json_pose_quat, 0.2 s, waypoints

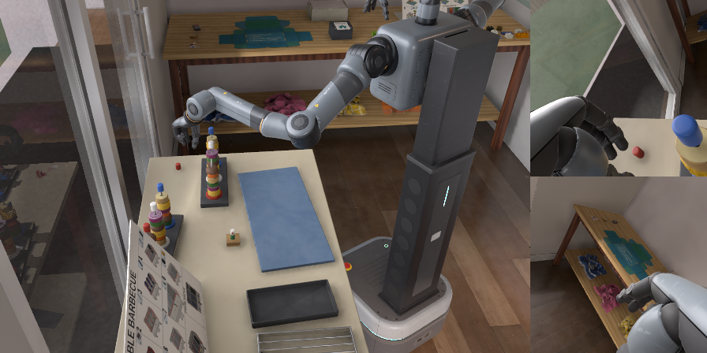R 542 -270 394, 0 0 -100, 100 0 0, 96, tips 17 -13 122, 29 106 123, 6 107 125, -18 107 121. L 434 668 143, -1 -1 -100, -96 -26 1, 25, tips 17 -26 124, 25 -67 124, 6 -67 125, -13 -40 67. Base. Camera -1001 1252 1121, 68 -42 -60, -54 -84 -1
{"right": {"position": [0.542, -0.270, 0.394], "rotation": [0.000, 0.707, 0.707, 0.000], "gripper": 0.096, "thumb": [0.017, -0.013, 0.122], "index": [0.029, 0.106, 0.123], "middle": [0.006, 0.107, 0.125], "ring": [-0.018, 0.107, 0.121]}, "left": {"position": [0.434, 0.668, 0.143], "rotation": [0.007, 0.795, -0.607, 0.000], "gripper": 0.025, "thumb": [0.017, -0.026, 0.124], "index": [0.025, -0.067, 0.124], "middle": [0.006, -0.067, 0.125], "ring": [-0.013, -0.040, 0.067]}, "base": [0.000, 0.000, 0.000]}

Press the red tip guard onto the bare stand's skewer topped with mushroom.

{"right": {"position": [0.542, -0.270, 0.393]}, "left": {"position": [0.472, 0.686, 0.107], "rotation": [0.002, 0.756, -0.654, -0.001], "thumb": [0.016, -0.026, 0.123], "ring": [-0.013, -0.040, 0.066]}}
